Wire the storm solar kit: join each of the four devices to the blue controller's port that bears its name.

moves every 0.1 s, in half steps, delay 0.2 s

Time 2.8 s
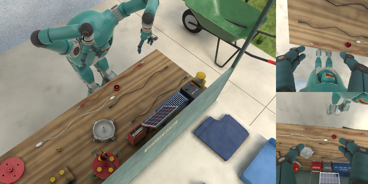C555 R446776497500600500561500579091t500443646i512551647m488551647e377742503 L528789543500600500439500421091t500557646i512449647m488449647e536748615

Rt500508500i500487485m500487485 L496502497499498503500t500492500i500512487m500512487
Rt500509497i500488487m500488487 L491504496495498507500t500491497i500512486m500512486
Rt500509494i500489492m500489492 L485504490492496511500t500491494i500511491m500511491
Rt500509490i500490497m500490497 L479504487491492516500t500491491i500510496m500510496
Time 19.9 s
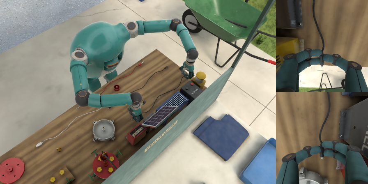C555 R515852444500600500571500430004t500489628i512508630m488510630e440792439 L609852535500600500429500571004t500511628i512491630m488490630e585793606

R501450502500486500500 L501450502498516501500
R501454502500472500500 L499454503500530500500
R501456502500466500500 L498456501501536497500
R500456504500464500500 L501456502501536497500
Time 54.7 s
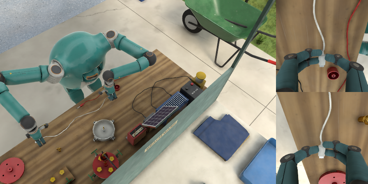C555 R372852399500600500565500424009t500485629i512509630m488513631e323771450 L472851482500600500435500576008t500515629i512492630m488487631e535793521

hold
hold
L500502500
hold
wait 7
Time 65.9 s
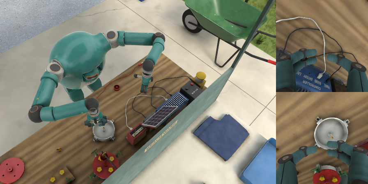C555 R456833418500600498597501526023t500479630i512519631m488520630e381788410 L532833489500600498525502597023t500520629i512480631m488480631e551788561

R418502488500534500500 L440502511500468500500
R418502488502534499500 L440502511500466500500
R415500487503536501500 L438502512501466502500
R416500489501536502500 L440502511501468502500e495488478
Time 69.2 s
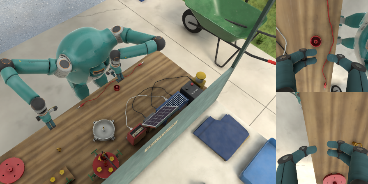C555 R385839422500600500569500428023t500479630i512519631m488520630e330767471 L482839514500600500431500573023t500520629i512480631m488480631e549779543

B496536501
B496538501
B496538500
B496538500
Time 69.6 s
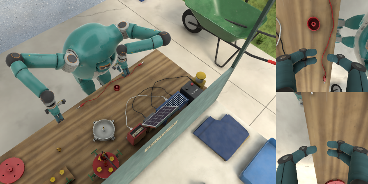C555 R396839434500600500569500428023t500479630i512519631m488520630e340767482 L492839526500600500431500573023t500520629i512480631m488480631e559779554

B495538500
B495538500
B496536500
B496535500
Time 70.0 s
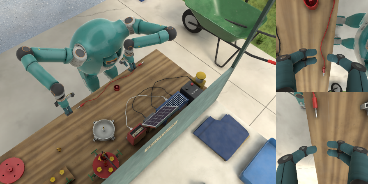C555 R406839447500600500569500428023t500479630i512519631m488520630e351767495 L503839539500600500431500573023t500520629i512480631m488480631e570779567

B496533500
B496531500
B497528500
B497525500
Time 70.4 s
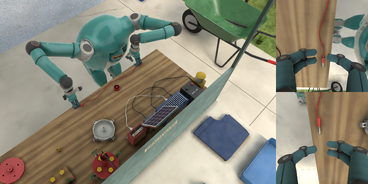C555 R416839459500600500569500428023t500479630i512519631m488520630e361767507 L513839551500600500431500573023t500520629i512480631m488480631e580779579

B497522500
B498519500
B499516500
B499512500
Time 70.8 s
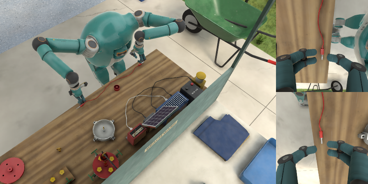C555 R422839466500600500569500428023t500479630i512519631m488520630e368767516 L519839558500600500431500573023t500520629i512480631m488480631e587779588

B499507500
B499503500
hold
hold
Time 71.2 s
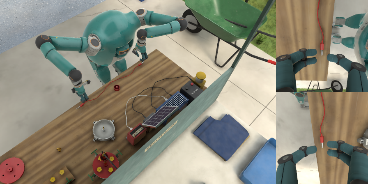C555 R426839471500600500569500428023t500479630i512519631m488520630e372767520 L522839563500600500431500573023t500520629i512480631m488480631e590779592

hold
R500518500t500498500i500502500m500502500 L500518500t500502500i500498500m500498500
R500536500500498500500 L499536498500498500500
R500552500 L499552498i500499500
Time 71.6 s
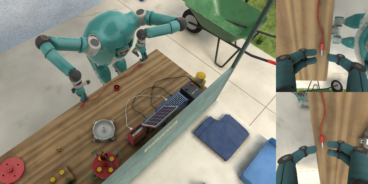C555 R426839470500600500569500428024t500479630i512519631m488520630e372767520 L522839562500600500431500573023t500520629i512480631m488480631e590779592

R499560498498498501500 L500560500500498500500t500501500
R499560498 L500558500
R498554501 L500552500498498501500
R500544500 L500544500
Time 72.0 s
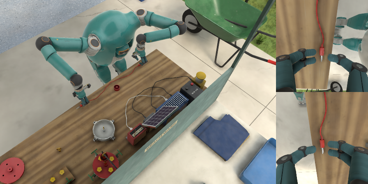C555 R425851470500600500570500429027t500477630i512521631m488522630e373767518 L522851562500600500430500572027t500522629i512479631m488478631e591786590

R500536500 L500536500
R500528500 L500526500
R500518500 L500520500
R500508500
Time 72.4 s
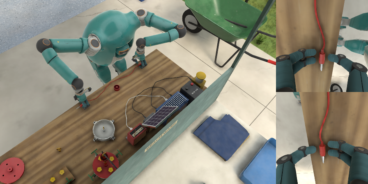C555 R425860471500600500570500429027t500477630i512521631m488522630e375768514 L522860562500600500430500571027t500522629i512479631m488478631e591793589

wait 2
Rt500506500i500495500m500495500 Lt500495500i500505500m500505500
R500504500
hold
Ri500496501m500495501 Lt500497501i500504501m500504501
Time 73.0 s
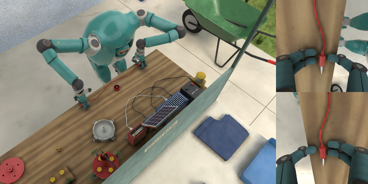C555 R425862471500600500570500429026t500478629i512521630m488521630e375768513 L522861562500600499430500571026t500522629i512479630m488479630e591795589

Rt500501501i500496501 Li500504501m500504501
Rt500502501i500496501m500495501 Lt500498500i500505500m500504500
Rt500503501i500495500m500495500 Lt500497500i500505500m500505500
Rt500499500i500495500m500499500 Lt500499500i500505500m500502500
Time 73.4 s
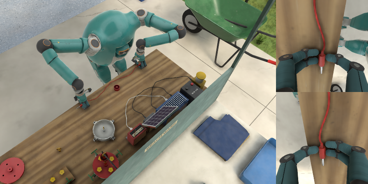C555 R426862471500600500570500429016t500483629i512516630m488516630e375768513 L522861562500600499430500571016t500517629i512484630m488484630e591795589

Ri500495500m500501500 Lt500501500i500505500m500499500
Ri500498500 Lt500498499i500502499m500502499
Rt500506498i500497498m500495498 Lt500491495i500506496m500507496
Rt500513494i500493496m500489495 Lt500485491i500510494m500513494
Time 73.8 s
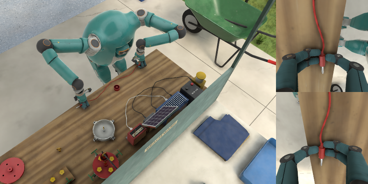C555 R426862471500600500570500429011t500484629i512510630m488513630e375768513 L522861562500600499430500571011t500516629i512490631m488487630e591795589

Rt500517490i500489493m500485492 Lt500483489i500513492m500514492
Rt500516490i500487492 Lt500484490m500514493
R500500500i500487493 L500498500
R500492500t500515491 L500490500
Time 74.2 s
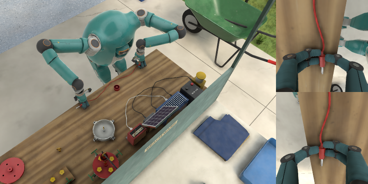C555 R426862471500600500570500429008t500486628i512510629m488512630e375768513 L522861562500600499430500571008t500514628i512491629m488488629e591795589

R500482500m500485493e493504508 L499480498m500514493
R501470502 L499472498
R503464505 L495466496
R508460510 L492462493
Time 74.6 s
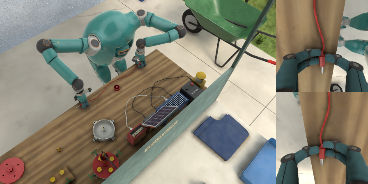C555 R426861471500600500570500429007t500487628i512509630m488512630e375768514 L522860562500600500430500571008t500514628i512491629m488488630e591793589

R507468508 L492468493
hold
R503498501 L499496498
hold
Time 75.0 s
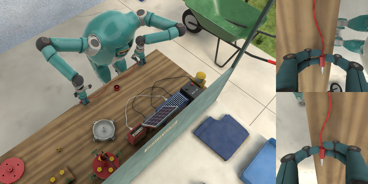C555 R427852472500600500570500429007t500486628i512509630m488512631e373767517 L521852561500600499430500571007t500514628i512491629m488488630e590789588

hold
hold
R502478499 L502480499
R504454498500498500500 L504456500
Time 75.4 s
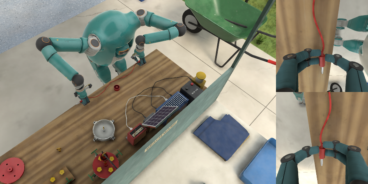C555 R427852472500600500570500429007t500486628i512509630m488512631e373767517 L521851561500600500430500571007t500514628i512491629m488488630e590788588

R504432500500492500500 L506434499500506500500
R507420501500486500500e492504511 L508420498502516499500
R512418498499476498500e494508501 L511418496502526499500
R520422496499468498500e500508488 L519422494500532500500
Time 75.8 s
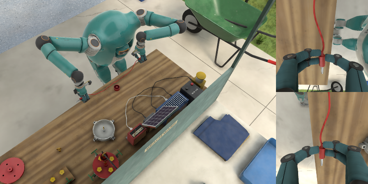C555 R428841472499600499573500432007t500486628i512509630m488512631e373767519 L522840561500600500432500574007t500514628i512491629m488488630e590783590

R537430493500464500500e512510468 L535430490500536500500
R556444490500464500500 L551444485502536499500
R570460486499464498500 L565460480502536499500
R577476482499464498500 L572476478500536500500e522510540
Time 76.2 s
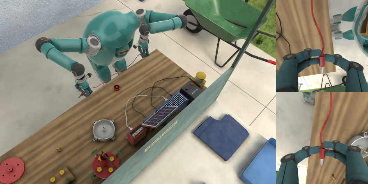C555 R434825470501600499587499451007t500486628i512509630m488512631e373769517 L527824559500600500452500588007t500514628i512491629m488488630e591776595

R582490482500464500500 L577490478500538500500e520516537
R584498483499464498500 L577498478500538500500e515508535
R584500483499464498500 L578500475500538500500e513502536
R583500484499466498500 L576498476499536498500e509500529
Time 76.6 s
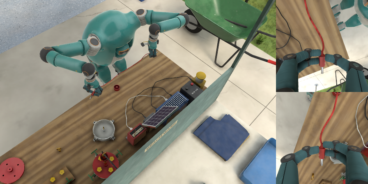C555 R451820467502600499597498476007t500486628i512509630m488512631e382772501 L543819554500600500478500598007t500514628i512491629m488488630e595778603

R583500484499466498500 L576500476499536498500
R584500483499464498500 L576502476499538498500e507508517
R584500483499464498500 L576500476499538498500e503494519
R584500483499464498500 L576500476499538498500e502496512
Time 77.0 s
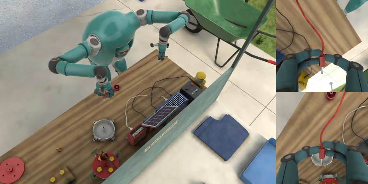C555 R469820463503600499600497503007t500486628i512509630m488512631e396779486 L560819549500600500505500600007t500514628i512491629m488488630e598779610

R584502483499464498500 L575500474500538500500
R584502483499464498500 L575502474500536500500
R585502485499464498500 L575502474499536498500
R585504488499464498500 L573504475499538498500
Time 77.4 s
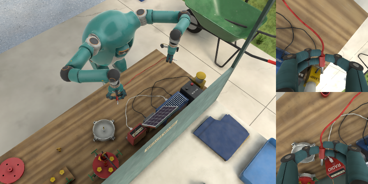C555 R488820459504600500595496530007t500486628i512509630m488512631e414784476 L577819544500600500532500595007t500514628i512491629m488488630e599780612

R585514492498466496500e580510488 L569512476499538498500
R589524499498466496500e578510493 L560522472499536498500
R591530516499468498500 L537532464499534498500
R594538533499472498500 L513538457499530498500
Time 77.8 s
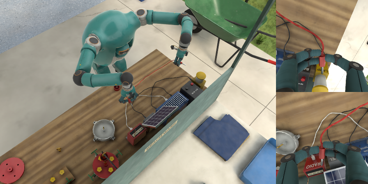C555 R506822457505600501584495554007t500486628i512509630m488512631e432788472 L593821538500600500557500582007t500514628i512491629m488488630e599783610

R591542545499474498500 L493542454499526498500
R584544552499476498500 L481546453499524498500e488516461
R579548557501486497500 L474550453500516500500e485516460
R577552556 L470552455
